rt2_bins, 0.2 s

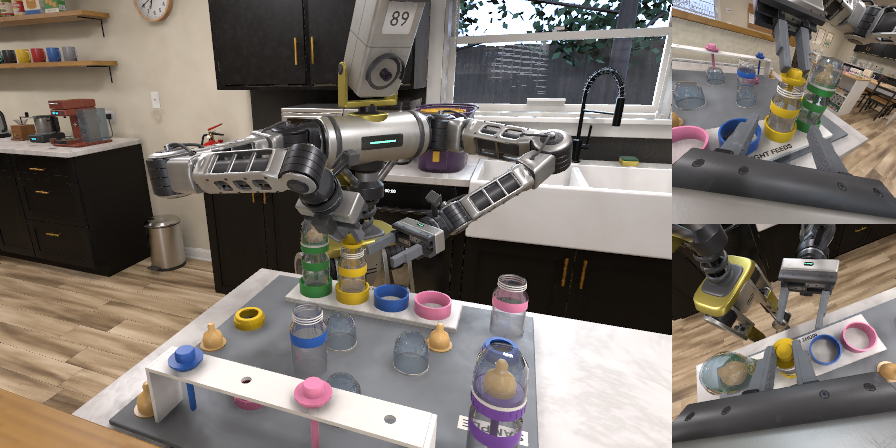R 336 -210 159, -36 58 -73, 85 53 0, 24. L 324 -128 94, 13 -98 -17, -99 -14 0, 68. Base. Camera 1025 -578 450, -85 42 -33, 45 90 -2

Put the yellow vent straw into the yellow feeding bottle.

0 128 128 119 128 129 128 170 128 128 128 128 128 128 98 128 128 128
